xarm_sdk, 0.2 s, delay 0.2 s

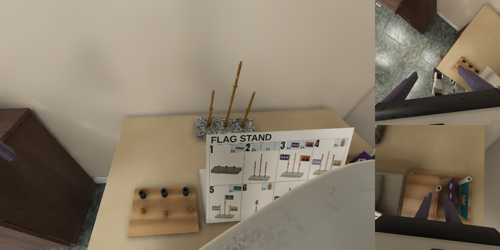R 96 -723 89, 31 -15 -94, -44 -90 0, 34. L 399 222 371, 1 -1 -100, 35 -94 1, 128. Base. Head -28 46. Camera 141 -38 602, 61 -33 -72, -47 -88 0
right.set_servo_cartesian([96.5, -722.8, 89.2, -179.8, -20.3, -26.4])
right.set_gripper_position(227)
left.set_servo_cartesian([399.1, 222.3, 370.9, 179.6, -0.2, 20.3])
left.set_gripper_position(850)
base.move(0.0, 0.0, 0.0)
head.move(-28.0, 46.1)

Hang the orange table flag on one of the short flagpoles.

right.set_servo_cartesian([95.9, -723.0, 69.1, -179.9, -20.3, -25.8])
left.set_servo_cartesian([398.8, 222.3, 371.1, 179.6, -0.2, 20.3])
base.move(-0.1, 0.0, 0.0)
head.move(-27.9, 46.0)
